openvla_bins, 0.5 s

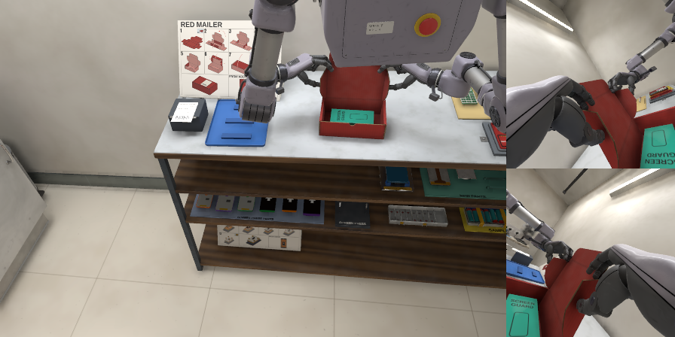R 451 -306 1389, -63 18 76, -52 -82 -24, 50, tips 16 14 124, 23 79 125, 5 78 125, -11 40 66, -27 38 60. L 246 -322 1432, 84 30 46, -50 74 45, 49, tips 16 -15 125, 23 -79 125, 5 -78 125, -11 -40 66, -27 -38 59. Base. Camera 987, -9 -70 -71

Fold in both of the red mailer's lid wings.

132 129 127 156 111 173 176 128 120 128 129 134 127 128 136 128 128 128 128 128 128 128 123 129 129 133 147 75 177 128 137 127 129 122 128 128 119 129 128 128 128 128 128 128 128 128 128
